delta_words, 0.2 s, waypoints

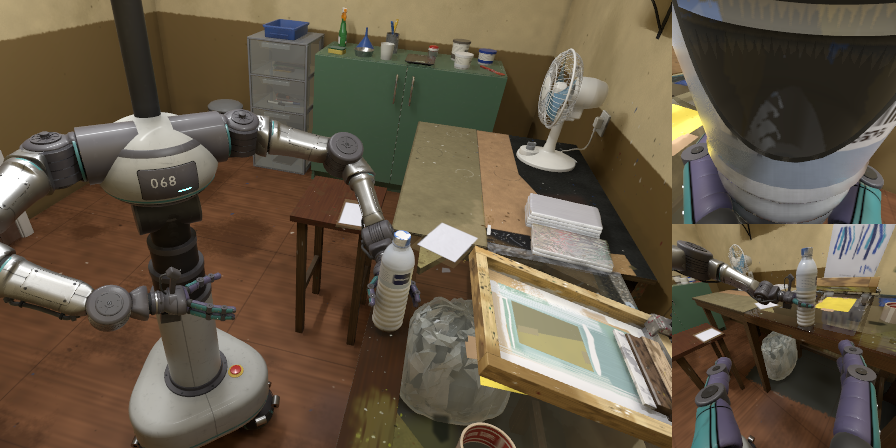R -163 515 537, 88 17 43, 44 0 -90, 83, tips 0 -50 96, 8 49 97, -8 49 97. L 147 558 585, 10 17 -98, -99 1 -10, 75, tips 0 43 95, 8 -43 96, -8 -42 96. Camera 641, 4 55 83, 100 -6 0

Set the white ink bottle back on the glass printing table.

R right 0t500500500i500500500m500500500 L right 0 tipaway 0 open 8t500503500i500491498m500498500
